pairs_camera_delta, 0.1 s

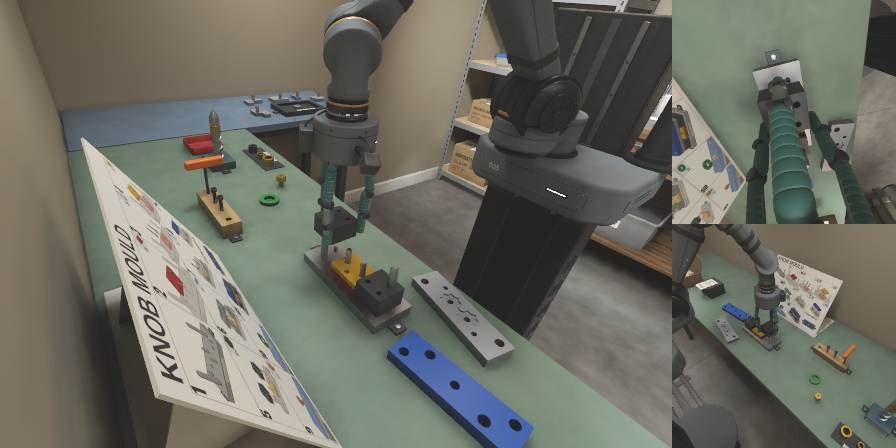R 3 3 629, -7 83 55, 42 -48 77, 68. Base. Camera 1266, 7 -83 -55

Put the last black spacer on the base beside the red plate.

position x=+0 y=+4 z=+2 rotation rx=+0.0 ry=-0.1 rz=+0.0 grip=-11
